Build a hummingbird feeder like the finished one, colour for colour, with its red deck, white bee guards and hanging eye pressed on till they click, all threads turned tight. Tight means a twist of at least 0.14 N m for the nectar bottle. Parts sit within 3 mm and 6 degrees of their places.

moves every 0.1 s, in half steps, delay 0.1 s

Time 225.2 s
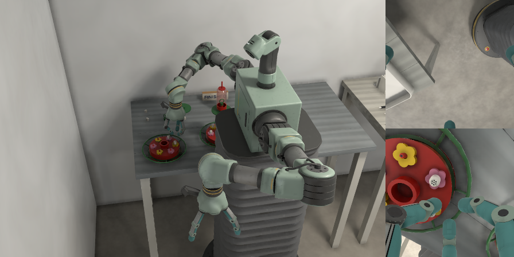C537 R473815658498600499596503529025t500480647i518510646m482510646e512738713 L510758464500600500485500599142t500582647i571459647m429459647e575691439

R522514631501512496500
R522516631500512497500
R522516631501512498500
R524516632501512498500
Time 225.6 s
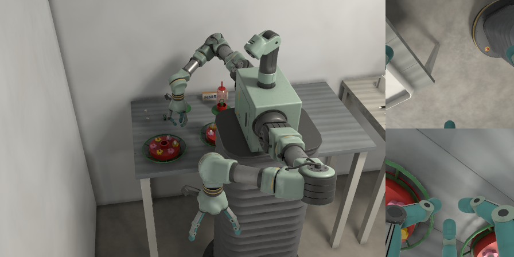C537 R476817679500600499597500523025t500480647i518510646m482510646e525730719 L510758464500600500485500599142t500582647i571459647m429459647e575691439

R524516632502512501500
R523516627502510501500
R522514616502510501500
R518510595500508500500
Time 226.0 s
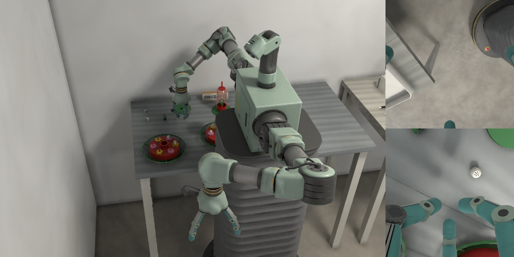C537 R480820700500600500599500517025t500480647i518510646m482510646e534723722 L510758464500600500485500599142t500582647i571459647m429459647e575690439

R513508568500506500500
R508502542
R504500521
hold
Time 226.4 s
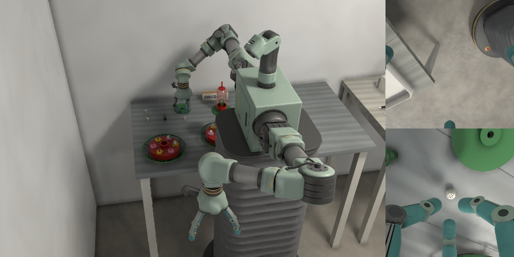C537 R482822711500600500599500513025t500480647i518510646m482510646e537720722 L510758464500600500485500599142t500582647i571459647m429459647e575690439

hold
hold
R502520497t500499500m499501500
R502542494
R502558494
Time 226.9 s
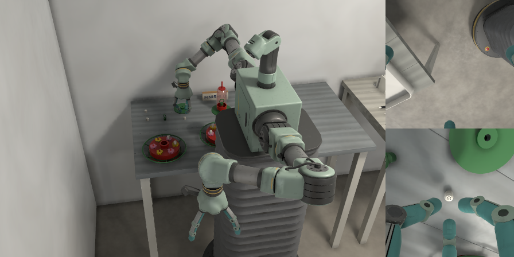C537 R482822712500600500599500513025t500480647i518510646m482510646e537720722 L510758464500600500485500599142t500582647i571459647m429459647e575690439

R501556498
R500542500
R503526500
hold
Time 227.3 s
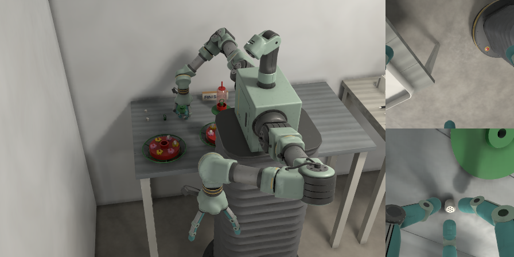C537 R482831711500600500599500513026t500479647i518510646m481510646e533725721 L510758464500600500485500599142t500582647i571459647m429459647e575690439

R503502500
hold
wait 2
Rt500505500i496498500m504498500
hold
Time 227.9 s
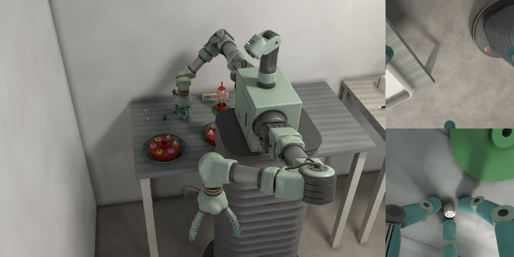C537 R482833711500600500599500513026t500479647i518510646m481510646e532726721 L510758464500600500485500599142t500582647i571459647m429459647e575690439

Rt500505500
Rt500505500i496498500m504498500
Rt500505500i496498500m504498500
Rt500505500i496498500
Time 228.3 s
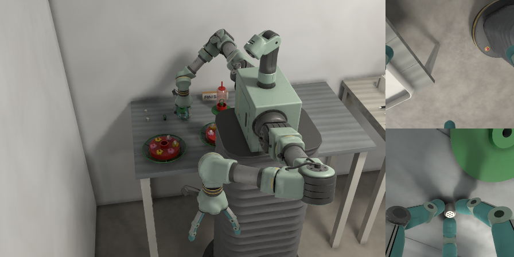C537 R482833711500600500599500513016t500485647i514508646m485508646e532726721 L510758464500600500485500599142t500582647i571459647m429459647e575690439

Rt500504500i496497500m504498500
Rt500502498i497498498m503498498
Rt500505497i493495496m507496496
Rt500506496i492495495m508495495
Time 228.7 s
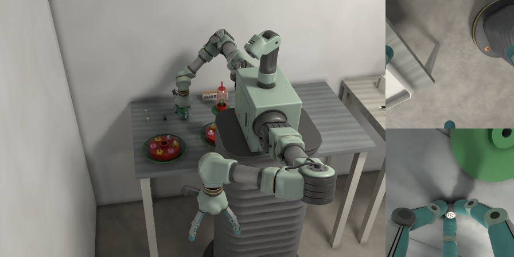C537 R482833711500600500599500513011t500488647i512507647m487507647e532726721 L510758464500600500485500599142t500582647i571459647m429459647e575690439

R503492500m508496496
R503482500
R498466493
R492452481
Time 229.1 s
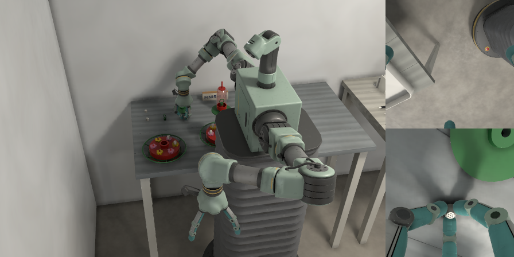C537 R482833711500600500599500513010t500488646i511507646m488507646e532726721 L510758464500600500485500599142t500582647i571459647m429459647e575690439

R479446461500498500500
R468446440
R457454418500496500500
R445464401
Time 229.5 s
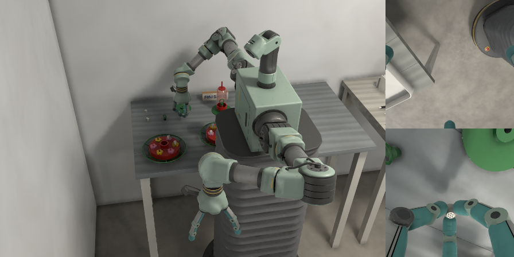C537 R479825707500600500599500514010t500488646i512507646m488507646e533724722 L510758464500600500485500599142t500582647i571459647m429459647e575690439

R441472391500496500500
R437476388500496500500e429544478
R439476387500496500500
R437476388500496500500
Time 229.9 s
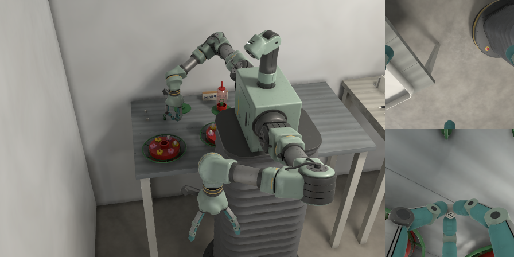C537 R470820690500600500599500516010t500488646i512507646m488507646e526730719 L510758464500600500485500599142t500582647i571459647m429459647e575690439

R439476387500496500500
R439478387500496500500
R439478392500496500500
R445480401500496500500
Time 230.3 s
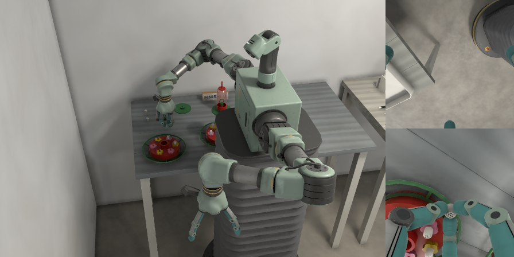C537 R459817672500600500598500518010t500488646i512507646m488507646e512736713 L510758464500600500485500599142t500582647i571459647m429459647e575690439

R454482419
R470486441
R483490464499498502500
hold
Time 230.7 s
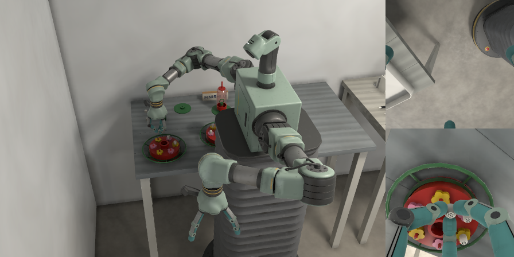C537 R451814657501600500598499520010t500488646i512507646m488507646e500740706 L510758464500600500485500599142t500582647i571459647m429459647e575690439

hold
hold
hold
hold
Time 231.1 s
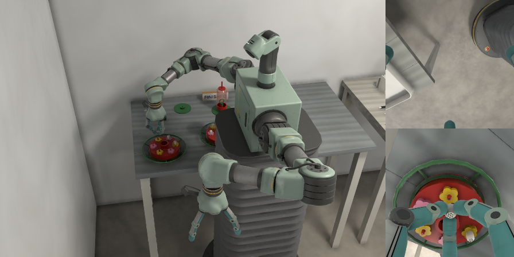C537 R450813655500600500598500521010t500488646i512507646m488507646e498741704 L510758464500600500485500599142t500582647i571459647m429459647e575690439

R500498500
R500500500
R500512500498490499500
R500524500495480496500
R500532500494472495500t500504498i491496495m508497496
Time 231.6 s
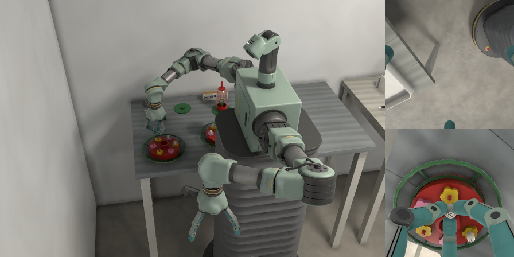C537 R450814655500600500598500522010t500488646i512507646m488507646e498741704 L510758464500600500485500599142t500582647i571459647m429459647e575690439

R500532500492472494500
R500526500495478496500
R502520501
R502516501
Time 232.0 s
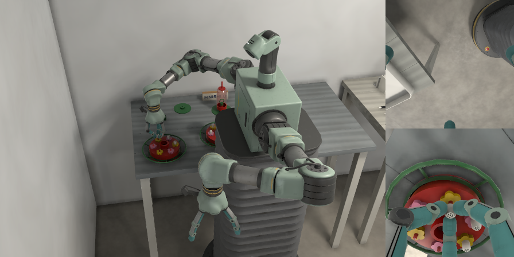C537 R449819655504600496593498536010t500488646i511507646m488507646e498743703 L510758464500600500485500599142t500582647i571459647m429459647e575690439

R503514500
hold
hold
hold
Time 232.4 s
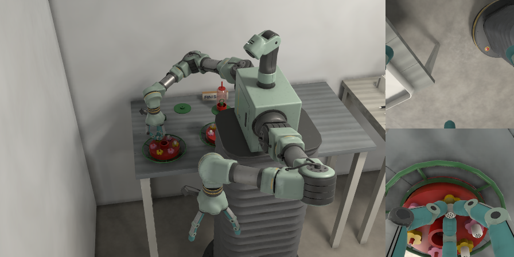C537 R449822655504600496593498538010t500488646i511507646m488507646e497744703 L510758464500600500485500599142t500582647i571459647m429459647e575690439

hold
Rt500502499i496498498m504498498
Rt500499500i499500500m500500501
Rt500498500i501501500m499501500
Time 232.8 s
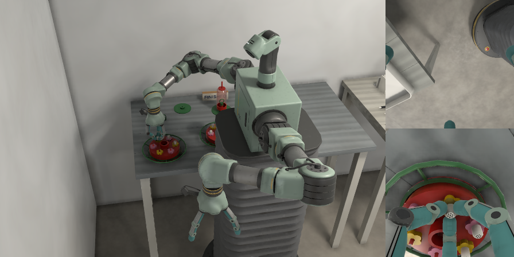C537 R449822655504600496593498538010t500488646i512507646m488507646e497744703 L510758464500600500485500599142t500582647i571459647m429459647e575690439

Rt500497500i502501500m498502500
Rt500496500i503502500m497502500
Rt500495500i504502500m495503500
R502498501t500495500i504502500m497502500
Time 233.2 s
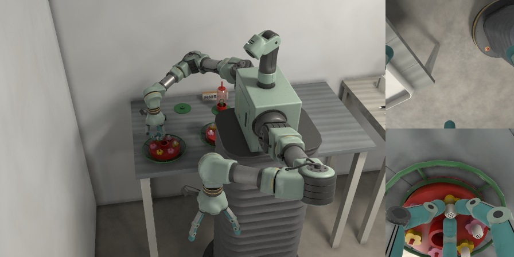C537 R449822654504600496593498538017t500484646i514509646m485509646e497744703 L510758464500600500485500599142t500582647i571459647m429459647e575690439

Rm498501500
hold
hold
R502492501
R502482501
